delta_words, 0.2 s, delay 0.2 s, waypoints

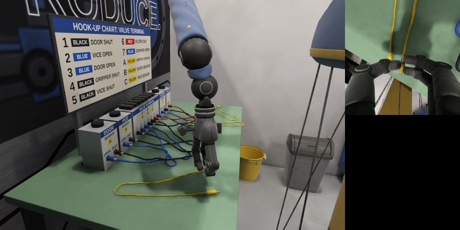R 105 389 564, 5 99 -15, -16 16 97, 4, tips 0 -14 158, 15 11 159, -15 12 160. Base. Camera 1287, 0 33 94, 100 0 0

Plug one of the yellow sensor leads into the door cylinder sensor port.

R up 15 tipaway 0 close 4t500519487i500484491m500482490 B500500500
